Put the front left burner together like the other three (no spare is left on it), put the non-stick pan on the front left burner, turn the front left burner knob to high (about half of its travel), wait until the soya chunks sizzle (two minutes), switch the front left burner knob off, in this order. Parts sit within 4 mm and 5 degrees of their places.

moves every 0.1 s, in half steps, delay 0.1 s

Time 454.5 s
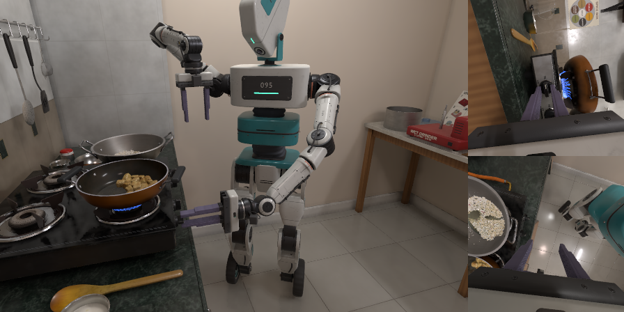C521 R459565509500600500593500538069e419487572 L453622426403501474499400500024e571580478

hold
hold
hold
hold
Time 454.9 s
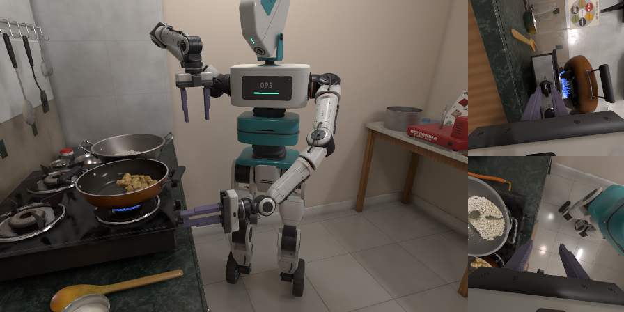C521 R459565509500600500593500538069e419487572 L453622426403501474499400500024e571580478

hold
hold
hold
hold
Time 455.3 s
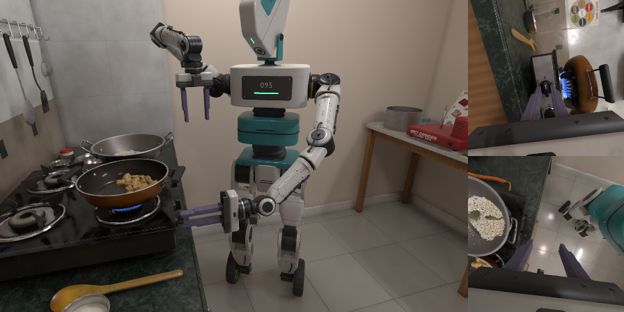C521 R459565509500600500593500538069e419487572 L453622426403501474499400500024e571580478

hold
hold
hold
hold
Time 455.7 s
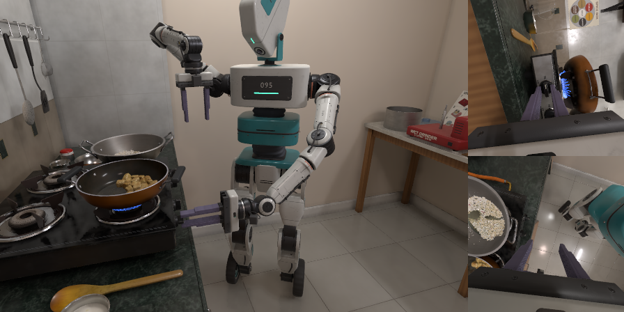C521 R459565509500600500593500538069e419487572 L453622426403501474499400500024e571580478

hold
hold
hold
hold
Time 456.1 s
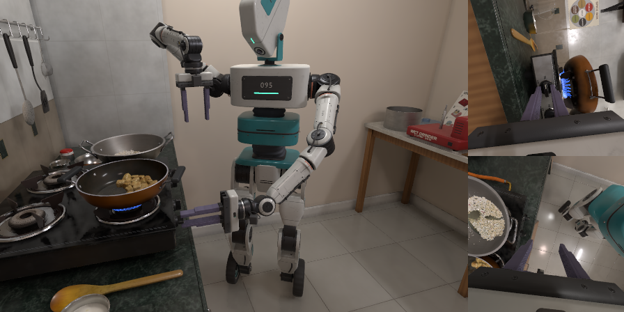C521 R459565509500600500593500538069e419487572 L453622426403501474499400500024e571580478

hold
hold
hold
hold
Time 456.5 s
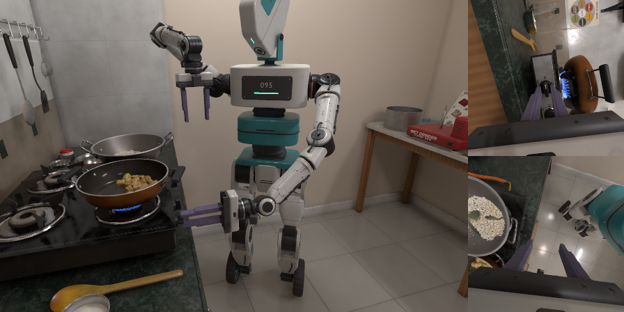C521 R459565509500600500593500538069e419487572 L453622426403501474499400500024e571580478

hold
hold
hold
hold
